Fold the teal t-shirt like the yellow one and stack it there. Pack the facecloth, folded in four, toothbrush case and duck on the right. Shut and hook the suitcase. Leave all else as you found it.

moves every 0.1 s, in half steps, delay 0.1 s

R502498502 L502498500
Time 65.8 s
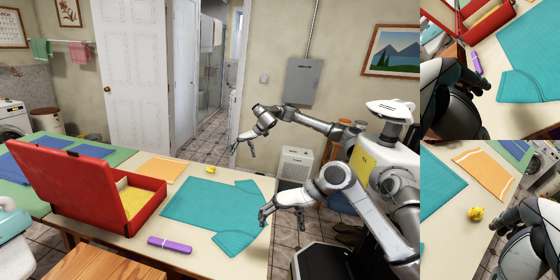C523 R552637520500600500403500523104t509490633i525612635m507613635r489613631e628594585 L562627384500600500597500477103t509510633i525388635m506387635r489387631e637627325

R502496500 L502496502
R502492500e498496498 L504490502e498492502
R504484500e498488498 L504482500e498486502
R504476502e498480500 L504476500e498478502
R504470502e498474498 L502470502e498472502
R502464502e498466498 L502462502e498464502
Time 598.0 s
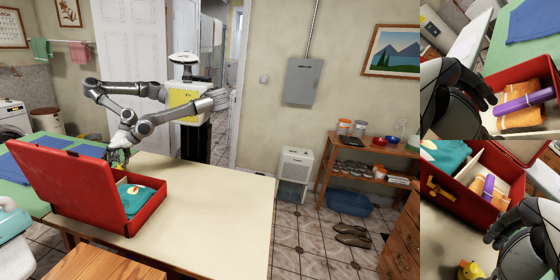C523 R384647518500600500462500408047t513519634i525582635m507583635r489544571e324567590 L406626464486599495597515518043t514479634i525420636m507420635r489457571e514555503

L576484486504476499500
L574488486502478499500
L572492487502478499500
L568494488502480499500e550490508
L562496489502484499500e543496506
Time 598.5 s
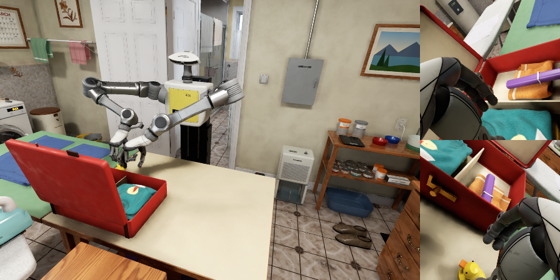C523 R384647518500600500462500408047t513519634i525582635m507583635r489544571e324567590 L423624460487599494592515536043t514479634i525420636m507420635r489457571e530548506

L554498489502486499500e538500506
L537500495502490499500e522502503
L518500498
hold
hold
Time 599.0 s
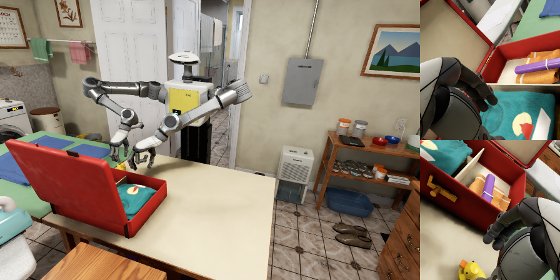C523 R384647518500600500462500408047t513519634i525582635m507583635r489544571e324567590 L431624458487599494589514543043t514479634i525420636m507420635r489457571e536547507

L499498504
hold
R501500502
R501506504498500501500t500505500i500498500m500498500r500500499
R502514506496502501500t500501500i500499500r500499500
R505520507494504502500t500504500i500498500m500498500
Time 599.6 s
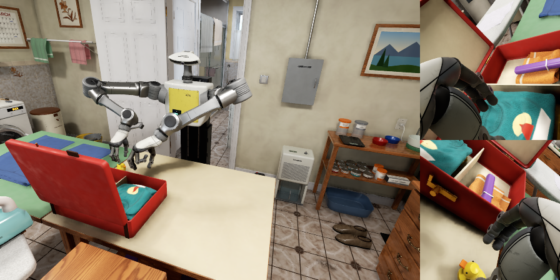C523 R384649518500600499461499408044t514522634i525581635m507582635r489544571e324568590 L430624458488599494590514542043t514479634i525420636m507420635r489457571e536547507

R504524505494504502500t500499500i500500501
R503526503493502505500t500499500
R501528504495502504500
R501526504496502501500
R501524504496502501500i500500499e504520492
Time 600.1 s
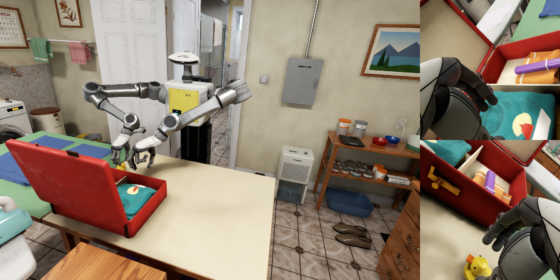C523 R384656519497600495459494409044t514521634i525581636m507581635r489543571e324576588 L430624458487599494590514542043t514479634i525420636m507420635r489457571e536547507

R503520503e505512490
R503516501e504512492
R501508502
hold
hold
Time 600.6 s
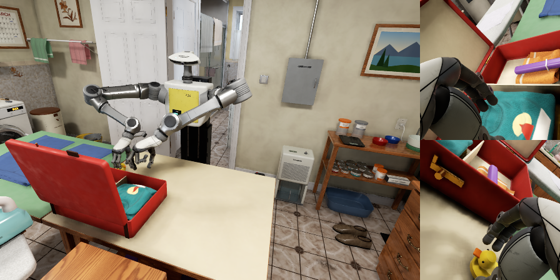C523 R385659519497600493459493409044t514520634i525581635m507581635r489543571e325578587 L430624458488599494590514542043t514479634i525420636m507420635r489457571e536547507

hold
Rt500502500i500499500m500498500
Rt501504500i500496500m500495500
Rm500495500
Rt501504500i500496500m500495500
Rt501503500i500496500m500495500
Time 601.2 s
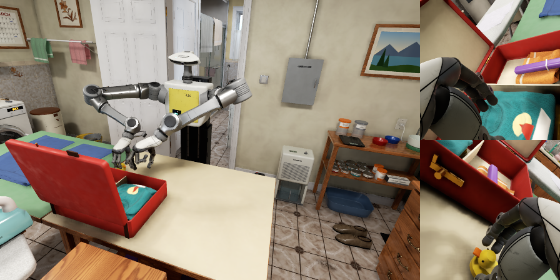C523 R385659519497600493459493409035t514525634i525577635m507575635r489543571e325578587 L430624458488599494590514542043t514479634i525420636m507420635r489457571e536547507

Rt501503500i500496500m500495500
Rt501503500i500496500m500495500
Rt501503500i500496500m500495500
Rt501503500i500496500m500495500
Rt501503500i500496500m500495500
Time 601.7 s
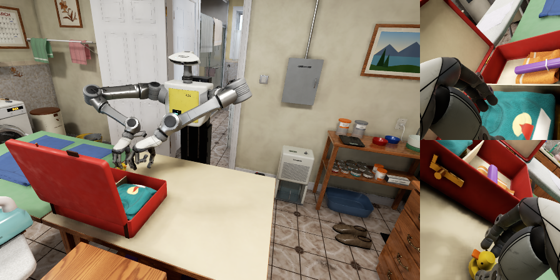C523 R384659519497600493459493409023t515529634i525570635m507567635r489543571e325578587 L430624458488599494590514542043t514479634i525420636m507420635r489457571e536547507

Rt501503500i500496500m500495500
Rt500499500i500496500m500500499
Ri500496500m500500499
Ri500496500
Ri500496500
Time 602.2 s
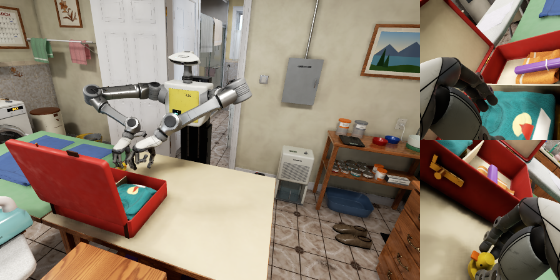C523 R385659519497600493459493409022t515528634i526566635m507566635r489543571e325578587 L430624458488599494590514542043t514479634i525420636m507420635r489457571e536547507

Rt500504500i500500499
Rt501509498i499499499m500497499r500501498
Rt501507499m500498500r500500497
Ri499497499m500497499r500500497
Rt500506499i500496499r500500497
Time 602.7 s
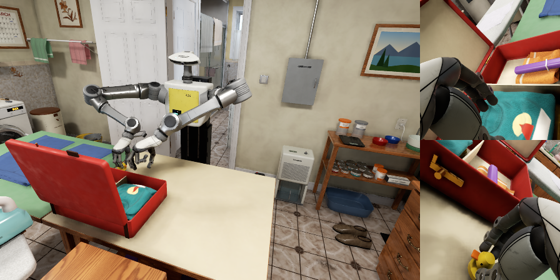C523 R384659519497600493459493409020t515530634i525566635m507566635r489543569e325578587 L430624458488599494590514542043t514479634i525420636m507420635r489457571e536547507

Rt500507499i500495499m500496499r500500497
Rt500507498m500497499r500500497
Rt500508498m500496499r500500497
Rt500508498r500501497
hold
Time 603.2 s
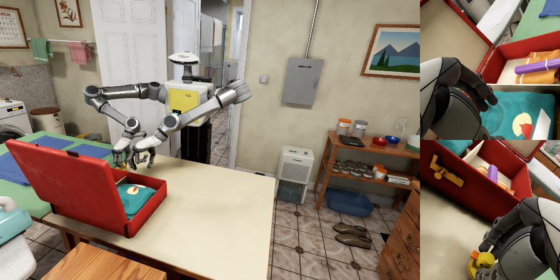C523 R385659519497600493459493409019t515530634i526565635m507565635r489544563e325578587 L430624458488599494590514542043t514479634i525420636m507420635r489457571e536547507

hold
Rt500508499r500501498
hold
hold
Rt500508498r500501499
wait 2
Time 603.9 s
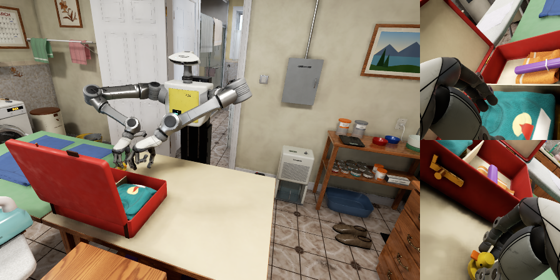C523 R385659519497600493459493409019t515530634i526565635m507565635r489546561e325578587 L430624458487599494590514542043t514479634i525420636m507420635r489457571e536547507

R500490500
R500482500
R501474497
R502472499
R502470499
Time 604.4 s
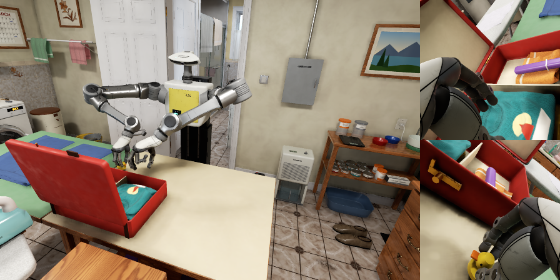C523 R384655519497600493459493409019t515530634i526565635m507565635r489546561e324575588 L430624458488599494590514542043t514479634i525420636m507420635r489457571e536547507

R499470498
R499472498
R499476498
R500486500
R501494502
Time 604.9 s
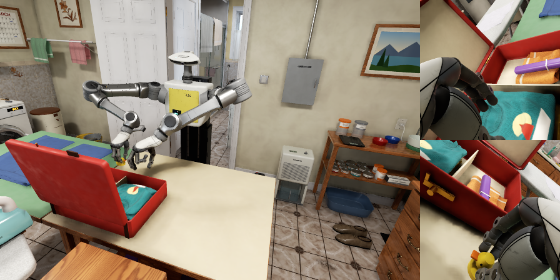C523 R384649518497600493459493409019t515530634i526565635m507565635r489546561e324571589 L430624458488599494590514542043t514479634i525420636m507420635r489457571e536547507

hold
hold
R499484498e503482497
R498468494
R499456490t500508498m500496498
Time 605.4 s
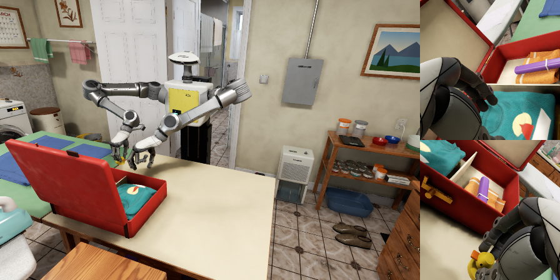C523 R384646517497600493459493409019t515530634i526565635m507565635r489546561e324568589 L430623458488599494590514542043t514479634i525420636m507420635r489457571e536547507

R497454486t500508498
R494452483t500508498
R493454481t500508498
R494460477
R492466473
